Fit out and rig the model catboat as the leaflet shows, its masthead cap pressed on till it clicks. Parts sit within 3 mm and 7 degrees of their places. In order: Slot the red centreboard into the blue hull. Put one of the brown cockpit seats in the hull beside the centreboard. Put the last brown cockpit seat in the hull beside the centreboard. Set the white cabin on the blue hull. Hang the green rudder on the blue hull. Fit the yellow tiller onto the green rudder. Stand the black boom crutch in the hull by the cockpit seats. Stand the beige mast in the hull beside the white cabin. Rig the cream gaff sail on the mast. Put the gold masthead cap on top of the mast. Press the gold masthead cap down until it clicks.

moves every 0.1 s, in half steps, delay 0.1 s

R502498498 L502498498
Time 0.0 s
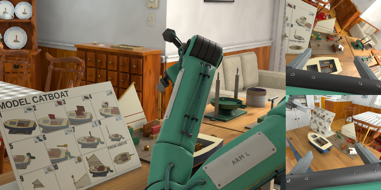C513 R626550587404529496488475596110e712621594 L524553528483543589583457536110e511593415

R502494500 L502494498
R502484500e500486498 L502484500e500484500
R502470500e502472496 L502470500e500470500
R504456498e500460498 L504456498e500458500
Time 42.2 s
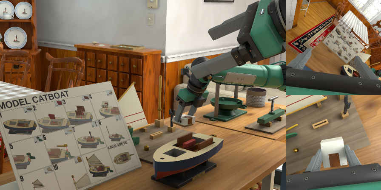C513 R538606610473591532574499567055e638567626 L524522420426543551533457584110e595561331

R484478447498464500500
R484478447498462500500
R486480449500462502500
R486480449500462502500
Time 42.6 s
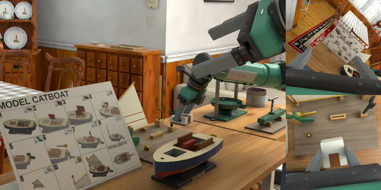C513 R534603600467591524557499582055e636567626 L525522420426543551533457584110e595561331

R486482449500462500500
R486482449500462500500
R488484447500462500500
R490484447500464500500
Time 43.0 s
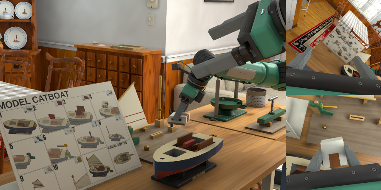C513 R531599589461591514532499595055e633567625 L525522420426543551533457584110e595561331

R490484447500462500500
R490486447498462500500
R490486447498462502500
R492486444500462502500
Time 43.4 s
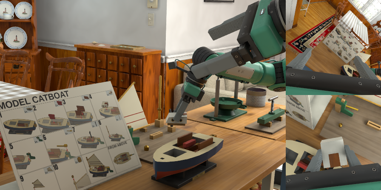C513 R528596577459591501501500600055e627567623 L525522420426543551533457584110e595561331

R494488442500464500500
R494490442500462500500
R492490440500462500500
R494492440500462500500
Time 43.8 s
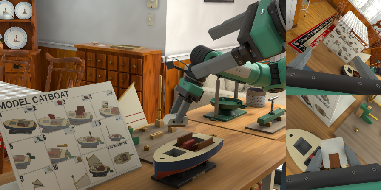C513 R526594566459591491477499597055e623568622 L525522420426543551533457584110e595561331

R495494438498462500500
R497498436498464500500
R497502434500464500500
R499510432500462500500
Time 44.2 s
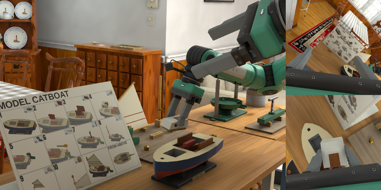C513 R524594551464591479449500586055e614570617 L525522420426543551533457584110e595561331

R501522434500462500500
R504532442498466500500
R505538462498474502500
R505538482500482502500
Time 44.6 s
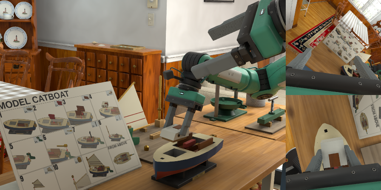C513 R524598539471591471430500571055e609573613 L524522420426543551533457584110e595561331

R504524496500490500500
hold
hold
R502498500
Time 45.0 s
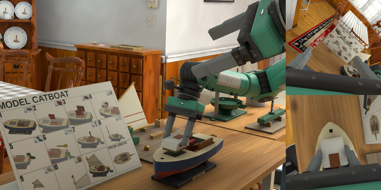C513 R524604537473591468424500565055e609575611 L525522420426543551533457584110e595561331

hold
R504504500
R504508502
R504512502502500500500
R502512502
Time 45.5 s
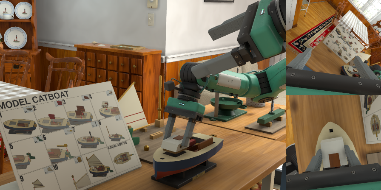C513 R524605537473591468424500565055e610575611 L524522420426543551533457584110e595561331

R502514500
R502514500
hold
R502502502
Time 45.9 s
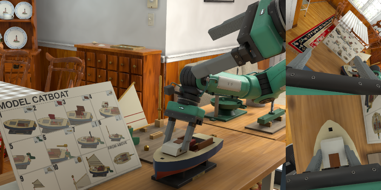C513 R524608537473591469424500565055e610576611 L524522420426543551533457584110e595561331

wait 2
R502498500
hold
R502500500
R502504500
R502506500500500500515
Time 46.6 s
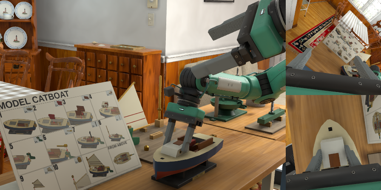C513 R524609537473591469424500565055e611576611 L525522420426543551533457584110e595561331

hold
hold
R502500502
R504488504
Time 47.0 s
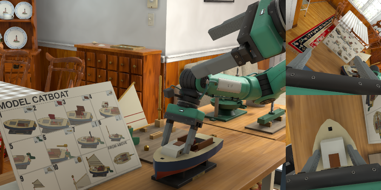C513 R524609537473591469424500565070e611576611 L524522420426543551533457584110e595561331

R509470509
R511448519
R509434533498500502500
R496432552498500502491
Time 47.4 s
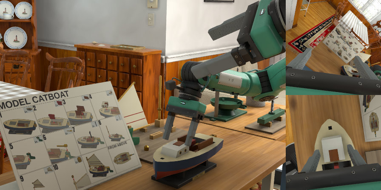C513 R526600540473591469424500565070e611572614 L524522420426543551533457584110e595561331

R480444576498500502500
R465460591496500502486
R453478598
R447490598496500502491
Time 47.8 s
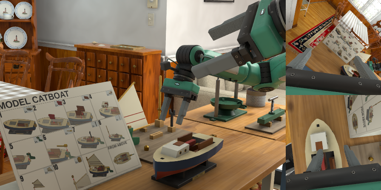C513 R519592558472590467424500565053e614565620 L525522420426543551533457584110e595562331

R445500596
R443506599498502502492
R443512595496502502500e479498492
R441518593e471502484
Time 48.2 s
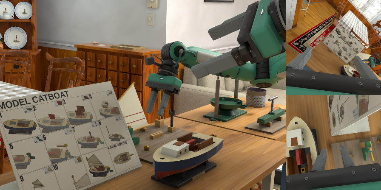C513 R507593579471589464424501565036e612563620 L525522420426543551533457584110e595562331

R439520591498500502500
R440524585498500504500
R447530568
R459532547
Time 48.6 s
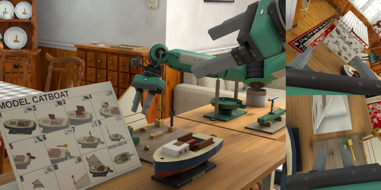C513 R496598594470587462424502565036e606562617 L524522420426543551533457584110e595561331

R473532520
R486526503
hold
hold
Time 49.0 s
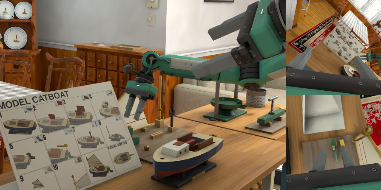C513 R490604599469587463424501565036e600563613 L524522420426543551533457584110e595562331

hold
hold
R495522492
R491542485502502500500
